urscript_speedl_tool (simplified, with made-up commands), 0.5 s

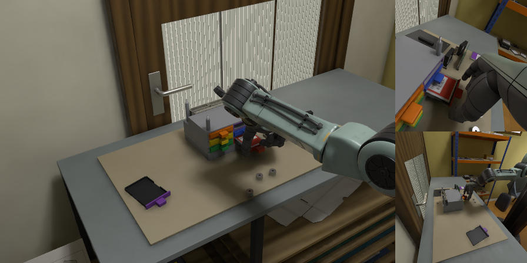R 141 599 865, -14 96 23, 87 0 50, 51, tips 17 7 148, 18 107 150, 7 49 113, -13 48 74. Base. Camera 654, -3 53 85, 100 6 0

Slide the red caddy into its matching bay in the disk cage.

speedl(in_tool([-0.013, 0.000, -0.002, 0.01, 0.14, -0.02]), a=5)
rq_move(134)
set_thumb([0.000, 0.002, 0.000])
set_index([0.001, -0.008, 0.000])
set_middle([0.000, 0.005, -0.020])
set_ring([0.000, 0.000, 0.007])
set_base([0.000, 0.000, 0.000])
